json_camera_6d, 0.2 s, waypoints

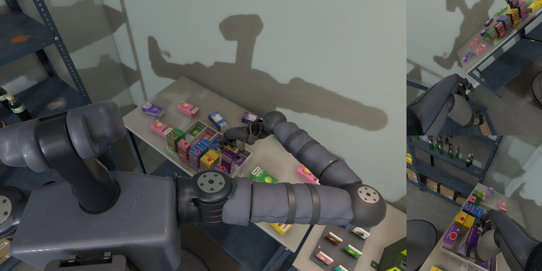R 94 67 905, -17 78 61, -77 -49 42, 27, tips 14 17 124, 15 74 125, 6 45 65, -10 42 57, -22 41 52. L -565 46 876, 1 64 77, -69 56 -46, 37, tips 15 -11 124, 15 -83 125, 6 -43 74, -10 -40 66, -22 -39 59. Camera 877, -1 -64 -77
{"right": {"position": [0.094, 0.067, 0.905], "rotation": [-0.620, 0.394, -0.678, -0.766, -0.490, 0.416], "gripper": 0.027, "thumb": [0.014, 0.017, 0.124], "index": [0.015, 0.074, 0.125], "middle": [0.006, 0.045, 0.065], "ring": [-0.010, 0.042, 0.057], "little": [-0.022, 0.041, 0.052]}, "left": {"position": [-0.565, 0.046, 0.876], "rotation": [0.726, 0.523, -0.446, -0.688, 0.560, -0.461], "gripper": 0.037, "thumb": [0.015, -0.011, 0.124], "index": [0.015, -0.083, 0.125], "middle": [0.006, -0.043, 0.074], "ring": [-0.010, -0.040, 0.066], "little": [-0.022, -0.039, 0.059]}}

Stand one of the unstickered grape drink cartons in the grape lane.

{"right": {"position": [0.084, 0.088, 0.913], "rotation": [-0.620, 0.394, -0.678, -0.766, -0.490, 0.416], "gripper": 0.013, "thumb": [0.015, 0.024, 0.123], "index": [0.016, 0.067, 0.124], "middle": [0.006, 0.045, 0.065], "ring": [-0.011, 0.043, 0.057], "little": [-0.021, 0.041, 0.053]}, "left": {"position": [-0.565, 0.046, 0.876], "rotation": [0.726, 0.523, -0.446, -0.687, 0.561, -0.461], "gripper": 0.037, "thumb": [0.014, -0.011, 0.124], "index": [0.015, -0.083, 0.125], "middle": [0.006, -0.044, 0.073], "ring": [-0.010, -0.041, 0.065], "little": [-0.021, -0.039, 0.058]}}
